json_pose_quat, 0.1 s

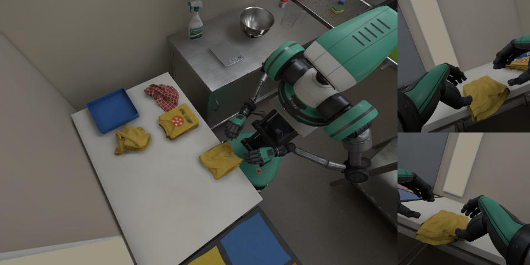R 370 -80 914, 61 45 -66, 73 0 68, 44, tips 15 18 124, 21 76 126, 4 76 125, -12 77 122, -27 78 109. L 371 43 914, 62 -44 -65, -73 0 -69, 44, tips 15 -18 124, 21 -76 125, 4 -76 125, -12 -77 122, -28 -79 109. Base. Camera 830 161 1916, -28 -34 -90, -83 55 5
{"right": {"position": [0.370, -0.080, 0.914], "rotation": [0.100, 0.581, 0.701, 0.401], "gripper": 0.044, "thumb": [0.015, 0.018, 0.124], "index": [0.021, 0.076, 0.126], "middle": [0.004, 0.076, 0.125], "ring": [-0.012, 0.077, 0.122], "little": [-0.027, 0.078, 0.109]}, "left": {"position": [0.371, 0.043, 0.914], "rotation": [0.106, -0.581, 0.699, -0.402], "gripper": 0.044, "thumb": [0.015, -0.018, 0.124], "index": [0.021, -0.076, 0.125], "middle": [0.004, -0.076, 0.125], "ring": [-0.012, -0.077, 0.122], "little": [-0.028, -0.079, 0.109]}, "base": [0.000, 0.000, 0.000]}

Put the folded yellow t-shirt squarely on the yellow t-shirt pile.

{"right": {"position": [0.357, -0.080, 0.891], "rotation": [0.139, 0.553, 0.694, 0.440], "thumb": [0.015, 0.017, 0.124], "index": [0.021, 0.077, 0.126], "ring": [-0.012, 0.076, 0.122]}, "left": {"position": [0.357, 0.043, 0.889], "rotation": [0.143, -0.553, 0.692, -0.441], "middle": [0.004, -0.077, 0.125], "little": [-0.027, -0.078, 0.109]}}
